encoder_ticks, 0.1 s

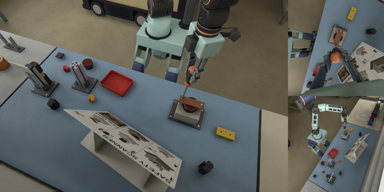R joints -35 10 -2 97 0 72 87, 397 247 1096, 1 0 -100, 80 60 1, 31. Torso joints 323. Base. Camera 828 237 1573, -49 -20 -84, -37 93 0
1646,2163,2030,3153,2051,2872,3034,31,323,0,0,2048

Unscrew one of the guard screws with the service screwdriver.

1674,2165,2062,3156,2045,2870,2728,0,323,0,0,2048
